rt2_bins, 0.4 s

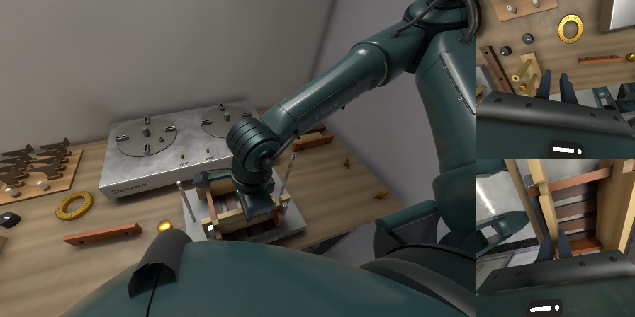R 282 -104 925, 1 0 -100, 100 0 1, 11. L 450 431 1037, 0 -1 -100, -41 -91 1, 18. Base. Head -18 48. Camera 104 -24 1317, 64 -21 -74, -31 -95 0

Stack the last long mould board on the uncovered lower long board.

0 128 128 128 128 128 128 194 128 128 128 128 128 128 213 128 128 128 128 128
